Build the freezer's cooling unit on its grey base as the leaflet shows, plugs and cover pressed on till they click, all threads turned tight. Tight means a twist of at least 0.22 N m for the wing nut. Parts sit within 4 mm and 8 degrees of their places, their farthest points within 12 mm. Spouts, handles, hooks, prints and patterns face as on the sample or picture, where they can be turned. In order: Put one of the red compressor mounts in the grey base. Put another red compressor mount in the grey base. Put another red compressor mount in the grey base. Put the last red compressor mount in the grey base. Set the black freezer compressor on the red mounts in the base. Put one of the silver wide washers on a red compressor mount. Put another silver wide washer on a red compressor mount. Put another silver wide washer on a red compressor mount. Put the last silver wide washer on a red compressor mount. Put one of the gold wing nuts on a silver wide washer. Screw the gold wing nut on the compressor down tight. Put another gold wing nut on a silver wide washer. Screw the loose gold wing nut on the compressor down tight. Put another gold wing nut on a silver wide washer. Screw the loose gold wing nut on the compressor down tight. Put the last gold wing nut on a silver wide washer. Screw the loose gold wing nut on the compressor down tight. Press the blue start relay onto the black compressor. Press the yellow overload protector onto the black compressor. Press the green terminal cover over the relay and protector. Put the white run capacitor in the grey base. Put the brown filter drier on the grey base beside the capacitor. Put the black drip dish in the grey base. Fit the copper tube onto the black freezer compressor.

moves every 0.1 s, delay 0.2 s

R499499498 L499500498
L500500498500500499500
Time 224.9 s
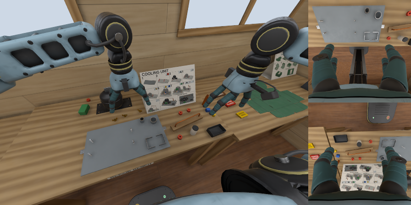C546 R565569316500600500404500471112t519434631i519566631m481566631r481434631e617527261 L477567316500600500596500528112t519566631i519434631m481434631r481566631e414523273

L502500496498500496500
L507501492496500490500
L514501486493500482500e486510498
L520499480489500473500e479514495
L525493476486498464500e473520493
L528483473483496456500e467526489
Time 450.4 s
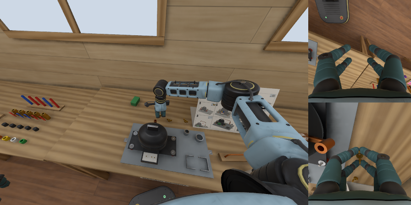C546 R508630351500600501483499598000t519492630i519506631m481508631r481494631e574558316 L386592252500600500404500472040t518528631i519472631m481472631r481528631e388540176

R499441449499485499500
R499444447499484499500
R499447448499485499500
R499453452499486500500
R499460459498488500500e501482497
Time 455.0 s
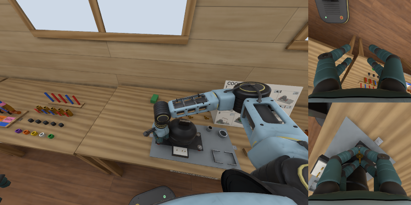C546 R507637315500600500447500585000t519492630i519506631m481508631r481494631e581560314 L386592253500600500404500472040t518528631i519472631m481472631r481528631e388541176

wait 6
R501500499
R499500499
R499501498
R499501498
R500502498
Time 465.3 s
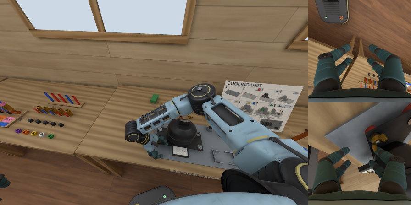C546 R508643302558581497545470584053t519469631i519539632m481531631r481469631e544565317 L386592253500600500404500472040t518528631i519472631m481472631r481528631e388540176

R483500514i500489499
R491500521i500492499
R500500523
R510500522
R517500517i500504501
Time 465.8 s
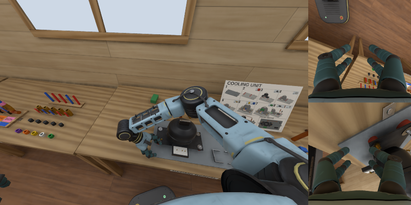C546 R500643305558581497546470584042t519469631i519527631m481531631r481469631e537566316 L386592253500600500404500472040t518528631i519472631m481472631r481528631e388540176

R522500509i500506501
R525500501i500508501
R524500492i500510502e517495504
R520501484i500510502
R512500479i500507501
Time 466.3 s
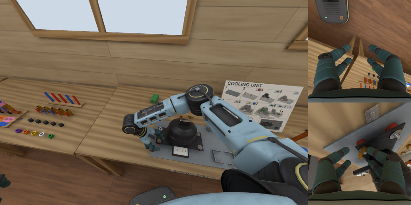C546 R507643311558582498545471584041t519469631i519526630m481531631r481469631e545564317 L387592253500600500404500472040t518528631i519472631m481472631r481528631e388540176

R503500476
R494500477
R486500481i500497500
R481500489i500495500
R478500497i500493500
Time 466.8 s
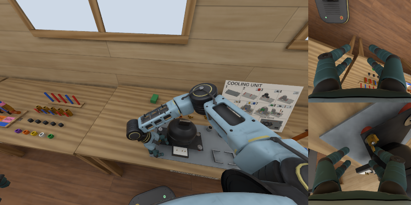C546 R509643303558582498545470584053t519469631i519538631m481531631r481469631e545564317 L386592252500600500404500472040t518528631i519472631m481472631r481528631e388540176

R479500506i500491500
R482500514i500489499
R489500520i500491499
R498500523i500495499
R508500522
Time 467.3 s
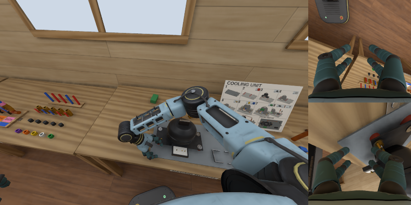C546 R501643304558581497546470584044t519469631i519530631m481531631r481469631e537566316 L386592253500600500404500472040t518528631i519472631m481472631r481528631e388541176

R517500518i500503500
R523500509i500506501e517493505
R526500500i500508501
R521500494i500509502
R514500491i500509502
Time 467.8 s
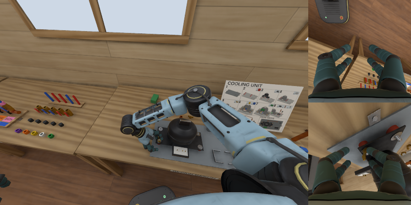C546 R504643311558582497545471584038t519469631i519523629m481531631r481469631e542565317 L387592253500600500404500472040t518528631i519472631m481472631r481528631e388540176

Ri500507501
R504500495i500505501
hold
Ri500501501
Ri500499500
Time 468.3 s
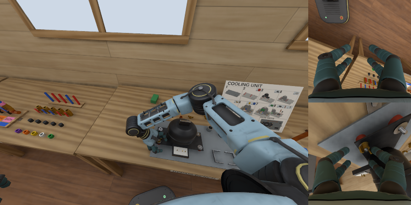C546 R509643309558582498545471584049t519469631i519534631m481531631r481469631e546564317 L387592252500600500404500472040t518528631i519472631m481472631r481528631e389540176

R502499498t500506500i500501500m500494500r500506500
R501491499500499501500t500504500i500495499r500505500
R500484499500497503500t500515496i500475494m500477493r500523493
R500481502499488509500t500525489i500455482m500461481r500539481
R499484505497478515500t500532483i500446470m500455469r500546469
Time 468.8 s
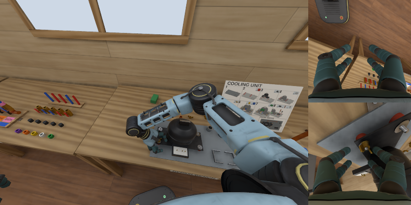C546 R509643309558582498545471584048t519473631i519537632m481528631r481473631e545564317 L387592252500600500404500472040t518528631i519472631m481472631r481528631e388540176

R499490507494470520500t500517491i500465480m500474483r500527483
R499494509491467522500t500515495i500480489m500474484r500525484
R499497510488467521500t500485508i500517509m500515508r500485508e541490499
R499498510488469518500t500486508m500516508r500484508e538492497
R499499508489475514500i500516507r500484506e528494497 Le499502501
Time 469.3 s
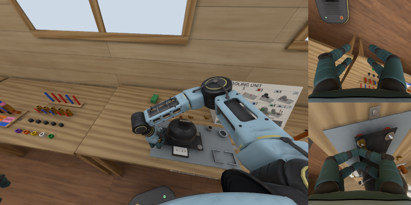C546 R507637311538592508522483596000t519493623i519504622m481505624r481495624e557558319 L387592253500600500404500472040t518528631i519472631m481472631r481528631e388540176

R500499505492482509500i500509503r500491503
R501500502495490505500i500503501
Rm500501500
Rt500501500
Rm500499500r500501500
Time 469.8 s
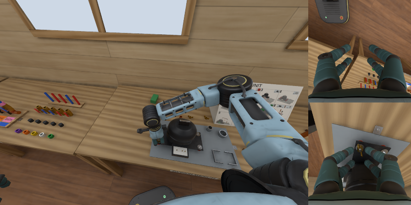C546 R506636314518598503489499599024t519480631i519520631m481520631r481480631e568555318 L386592253500600500404500472040t518528631i519472631m481472631r481528631e388541176

hold
Ri500499501
Rm500499500
Ri500499500
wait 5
R501501500499495500500
R501503500498489500500
R500507500497482500500
R500511499497479500500
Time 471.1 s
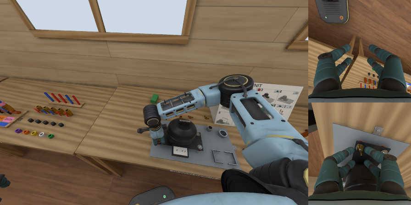C546 R506637315517598503486500599022t519481631i519519631m481519631r481480631e568555318 L386592253500600500404500472040t518528631i519472631m481472631r481528631e388541176

R500513499497482500500
R501512499498489500500t500505500i500495500m500494500r500506500
R501508499499495500500
Rt500505500m500494500r500506500
R501502499t500505500i500495500m500494500r500506500
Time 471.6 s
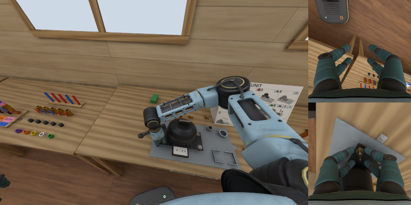C546 R506641315517599503463504593018t519483631i519517631m481517631r481483631e567558318 L386592253500600500404500472040t518528631i519472631m481472631r481528631e388541176

Rt500505500i500495500m500494500r500506500
R501501500t500505500i500495500m500494500r500506500
Rt500505500i500495500m500494500r500506500
Rt500505500i500495500m500500499r500505500
Rt500501499i500495500r500501499
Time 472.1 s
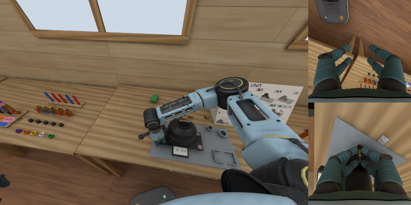C546 R506642315517599503462504593005t519490631i519511631m481510632r481490631e567558318 L386592253500600500404500472040t518528631i519472631m481472631r481528631e388541176

Rt500509495i500487493m500484492r500515492
R502500499501501500500t500518489i500473483m500469482r500528482
R502500499502506500500t500525485i500465473m500462473r500536473
R502500499503513500500t500524485
R502499499503518501500i500467475m500464474
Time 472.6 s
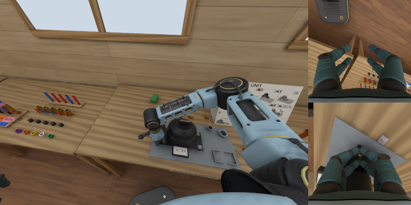C546 R506642315517598503464503593000t519493630i519507631m481507631r481494631e567558318 L386592253500600500404500472040t518528631i519472631m481472631r481528631e388541176

R502499499503520501500
R502499499503520501500e501499500
R502499499504520501500
R501499499504521501500
R502499499504521501500
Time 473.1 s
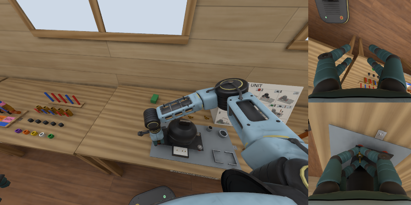C546 R506642315517598503487499599000t519493630i519507630m481508631r481494631e568559318 L386592252500600500404500472040t518528631i519472631m481472631r481528631e388541176

R502499499504521501500
R502499499504521501500
R502499499504521501500
R502499499504520501500m500463473r500533475
R502499499503517501500
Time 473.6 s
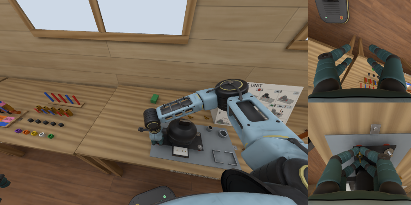C546 R506642315517598503517494598000t519493630i519507630m481508631r481495630e568559318 L387592252500600500404500472040t518528631i519472631m481472631r481528631e388541176

R502499499502513501500
R502499499502510501500
R502499499502508500500m500462472r500532476
R502499499502508500500
R502499499502508501500
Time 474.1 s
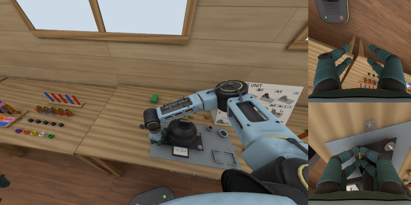C546 R506642315517598503537491593000t519493630i519506630m481509631r481496630e568561317 L387592252500600500404500472040t518528631i519472631m481472631r481528631e388541176

R502499499502508501500
R502499499502508501500e501499500
R502499499501508501500r500531477
R502499499501508501500
R502499499502508501500
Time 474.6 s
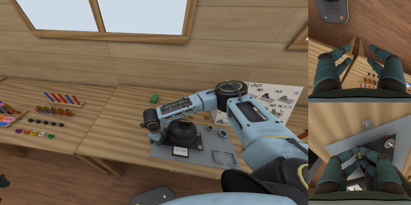C546 R506642315517598503544489589000t519492630i519506630m481509632r481496630e568561317 L387592252500600500404500472040t518528631i519472631m481472631r481528631e388541176

R502499499502508501500
R502499499502508501500
R501500499500500500500
Rm500461471r500530478
hold
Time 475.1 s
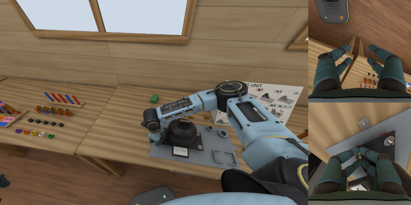C546 R506642315517598503552488584000t519492630i519506630m481510632r481497630e568561317 L387592252500600500404500472040t518528631i519472631m481472631r481528631e388541176

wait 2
R502499499t500523487i500469477m500462473r500529479
Rt500511495i500484491m500480490r500515492
R502498499t500499500i500501500m500501500r500499500
Rt500498500i500502500m500502500r500498500
R502496499t500500499i500500499m500500499r500500499
R501489499t500499499i500501499m500501499r500499499
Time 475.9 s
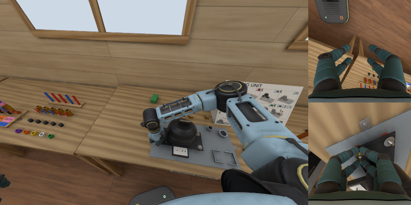C546 R506642315518598503550489586000t519491631i519507631m481511632r481495630e568561317 L386592252500600500404500472040t518528631i519472631m481472631r481528631e388541176

R501478499t500496500i500505500m500504500r500494500
R501459500t500489500i500511500m500508499r500487500
R502442500t500492501m500507500r500488501e510472500
R503428502m500504500e511466498 Le499501501
R506423506500500500500m500501500e515464496
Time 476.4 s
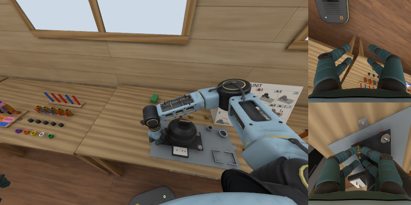C546 R506636315517598503550489586011t519486630i519512631m481515631r481489630e569558317 L386592253500600500404500472040t518528631i519472631m481472631r481528631e388541176

R515432521499499501500e522471492 Le499500501
R526446538499498502500i500500501
R536470555499497503500
R543492564499497503500
R547508566500497504500
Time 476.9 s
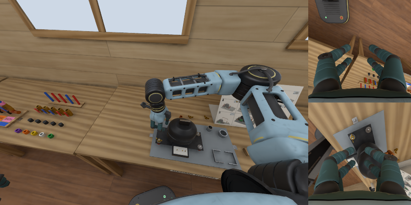C546 R510607321515599503549490586023t519481631i519519631m481519631r481481631e578545315 L386592253500600500404500472040t518528631i519472631m481472631r481528631e388541176

R550517564500497504500
R555522558500496504500
R560524551500496505500e526509484
R568527540500495505500e529508480
R573529529500495505500
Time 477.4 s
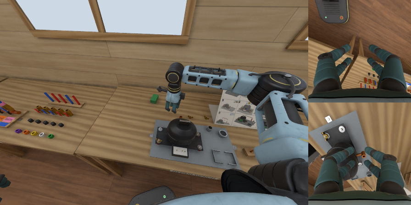C546 R528609347509600502546494589022t519481631i519519631m481519631r481481631e590549309 L386592253500600500404500472040t518528631i519472631m481472631r481528631e388541176

R573534518500495505500
R568538511500496505500
R553542506500497503500
R536542503500498502500
R519534501
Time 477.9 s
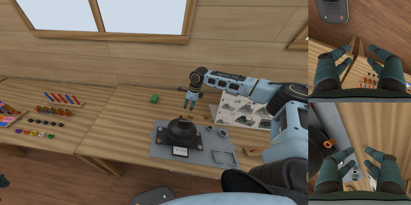C546 R559623361500600500540499592022t519481631i519519631m481519631r481481631e604554299 L386592253500600500404500472040t518528631i519472631m481472631r481528631e387541176

R508524500
R502513500
hold
hold
hold
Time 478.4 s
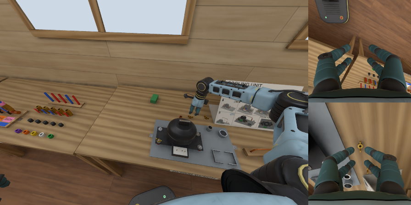C546 R566635361499600500538500592022t519481631i519519631m481519631r481481631e604557298 L386592253500600500404500472040t518528631i519472631m481472631r481528631e388541176

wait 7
R500499499
hold
hold
hold
hold
hold
R499509499
R499518500
R498527500
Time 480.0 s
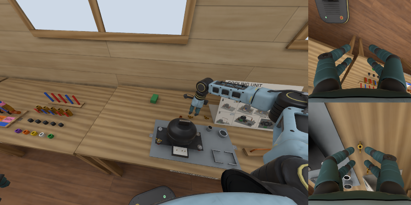C546 R566636362499600501538500592022t519481631i519519631m481519631r481481631e604557298 L386592253500600500404500472040t518528631i519472631m481472631r481528631e387541176

R499529500e491507508
R499526500
R500520500t500505500i500494500m500495500r500504500
R500512499
R501506499t500505500i500494500m500495500r500504500
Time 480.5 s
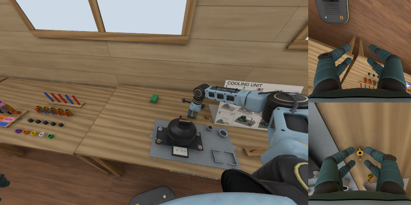C546 R565647362499600500538500592021t519482631i519518631m481518631r481482631e600560301 L386592253500600500404500472040t518528631i519472631m481472631r481528631e388541176

R500503499t500505500i500494500m500495500r500504500
Rt500505500i500494500m500495500r500504500
Rt500505500i500494500m500495500r500504500
R500500499t500505500i500494500m500495500r500504500
Rt500505500m500495500r500504500
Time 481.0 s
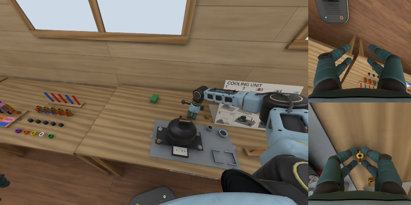C546 R565649362499600500538500592005t519489631i519510632m481511631r481487631e600561302 L386592253500600500404500472040t518528631i519472631m481472631r481528631e388541176

Rt500500499i500499499m500495500r500504500
Rt500499499m500499499r500502500
R501499499t500507497i500487495m500491496r500508497
R501492499t500514494i500479490m500483490r500517491
R500482499t500518492i500474486m500476486r500523487
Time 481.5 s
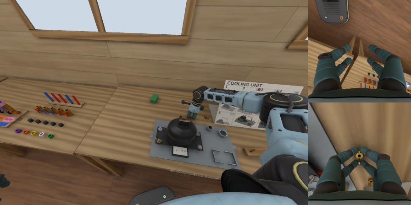C546 R565649362499600500538500592002t519490631i519508632m481508632r481490631e600561302 L386592253500600500404500472040t518528631i519472631m481472631r481528631e388541176

R495465500
R488452502500499500500m500478487
R470451505500496500500i500475485
R452457508500494500500
R436467508499493500500e469490525
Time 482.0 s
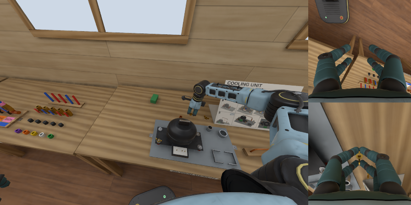C546 R561635363499600501537500593000t519493631i519507632m481506631r481492630e601557301 L386592253500600500404500472040t518528631i519472631m481472631r481528631e387541176

R430472503499492500500e464490527
R430476490500492500500
R434477475500491500500
R441479460501492500500
R447480450500493501500
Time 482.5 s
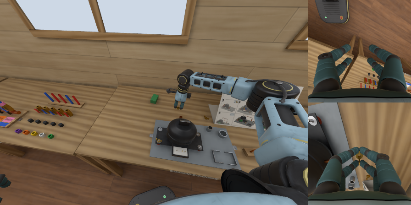C546 R536624363500600500527500596000t519493631i519507632m481506631r481492630e591554309 L386592252500600500404500472040t518528631i519472631m481472631r481528631e388541176

R452486444500493501500e490494506
R456495442499493501500e487496507
R465516451e485504507
R475535464499496500500e484512507
R487546480
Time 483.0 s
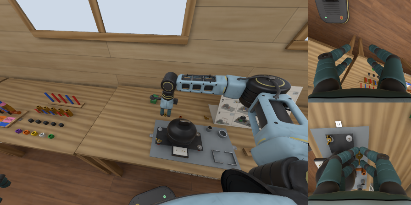C546 R514619342499600501517499599000t519493631i519507632m481506631r481492630e585552312 L386592253500600500404500472040t518528631i519472631m481472631r481528631e388541176

R495545490
R500534497500500501500
R502523498
R502512499
hold
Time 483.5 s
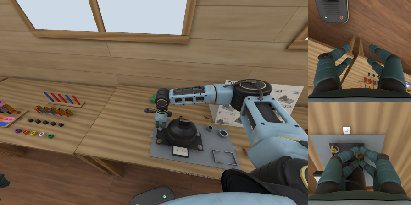C546 R509635335500600500514500599000t519493631i519507632m481506631r481492630e580558314 L386592253500600500404500472040t518528631i519472631m481472631r481528631e388541176

hold
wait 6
R500500499
R499501499
R498502499
hold
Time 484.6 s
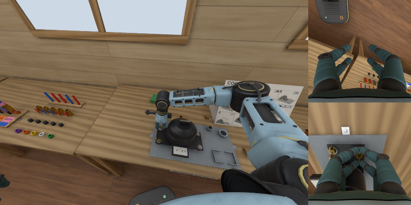C546 R509637335499600500514500599000t519493631i519507632m481506631r481492630e580559314 L386592253500600500404500472040t518528631i519472631m481472631r481528631e388541176

R500502499
R502501499
R502502499
R503501499
R502502499
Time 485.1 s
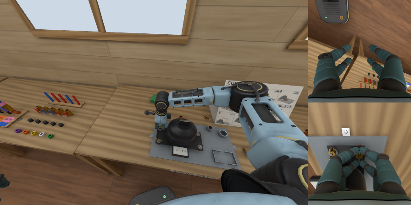C546 R509638335499600500514500599000t519493631i519507632m481506631r481492630e579559314 L386592253500600500404500472040t518528631i519472631m481472631r481528631e388541176

hold
R501502499
R501503499
R501504499
R501503499
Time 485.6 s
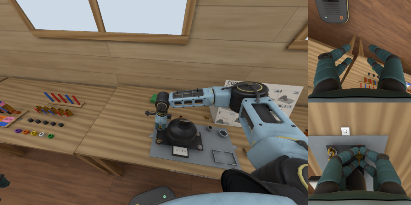C546 R509639335499600500514500599000t519493631i519507632m481506631r481492630e579560314 L386592253500600500404500472040t518528631i519472631m481472631r481528631e388541176

R501503499
R501504499
R501505499
R501504499
R501503499t500515493r500522487
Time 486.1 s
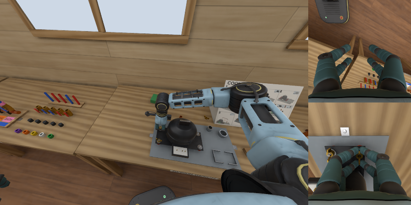C546 R509640335499600500514500599000t519493631i519507632m481506631r481492630e579560314 L386592253500600500404500472040t518528631i519472631m481472631r481528631e388541176

hold
hold
R500502499500509500500
R500502499500519500500
R501502499500531500500e499501500
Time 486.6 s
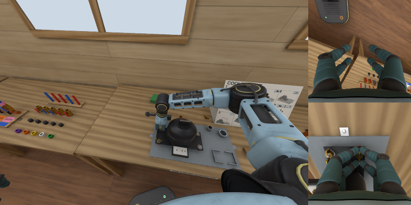C546 R509641335499600501515500599000t519493631i519506631m481506631r481492630e579561314 L386592253500600500404500472040t518528631i519472631m481472631r481528631e388541176

R501502499500539499500
R501502499499543499500
R501502498499543499500
R501502498500535500500
R501502498500526500500t500512495i500481490m500483491r500517491e498499501
